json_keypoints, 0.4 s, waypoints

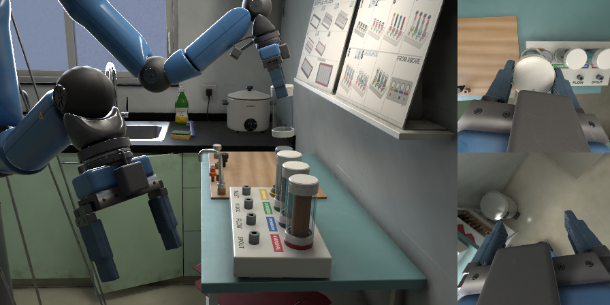R 377 -486 202, 34 -32 -88, -68 -73 0, 94. L 665 117 332, 33 -6 -94, -21 -98 -1, 60. Base. Camera 455 -972 486, 6 96 -28, 100 -6 2
{"right": {"points": [335.6, -447.1, 307.5, 415.5, -444.0, 201.4, 338.0, -527.6, 201.8]}, "left": {"points": [625.0, 124.4, 445.0, 656.5, 78.1, 331.6, 673.2, 156.2, 332.4]}, "base": [0.0, 0.0, 0.000]}

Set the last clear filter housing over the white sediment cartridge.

{"right": {"points": [334.7, -447.3, 307.0, 414.7, -444.2, 201.0, 337.2, -527.8, 201.3]}, "left": {"points": [639.6, 85.3, 437.7, 662.3, 43.1, 321.7, 679.0, 114.9, 322.2]}, "base": [-0.5, -0.2, 0.000]}
